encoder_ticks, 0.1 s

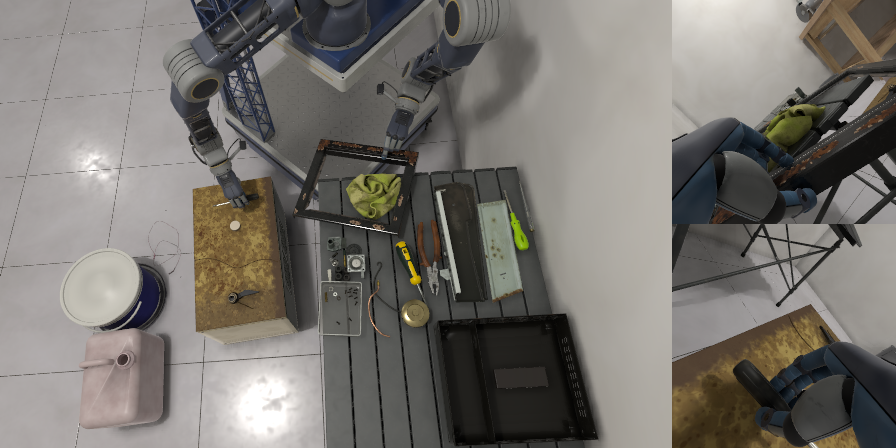R joints 106 100 -14 78 -86 -55 13, 127 -517 319, 11 6 -99, 88 -46 7, 16, tips 13 25 104, 18 54 105, 3 53 106, -10 51 102. L joints -33 85 6 126 -30 -90 -12, 420 -198 503, 6 -51 -86, -43 76 -48, 16, tips 13 -19 104, 12 -58 106, 6 -38 52, -9 -36 47. Torso joints 367. Camera 793 -726 1507, -30 26 -92, 74 67 -5
3259,3191,1884,2934,1075,1417,2193,16,13,25,104,18,54,105,3,53,106,-10,51,102,1673,3015,2116,3486,1702,1023,1914,16,13,-19,104,12,-58,106,6,-38,52,-9,-36,47,367

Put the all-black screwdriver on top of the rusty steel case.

3281,3205,1895,2929,1098,1430,2188,1,13,35,101,17,47,103,3,49,104,-10,50,102,1674,3015,2116,3488,1701,1020,1913,1,15,-41,98,15,-39,99,6,-38,52,-9,-36,48,367
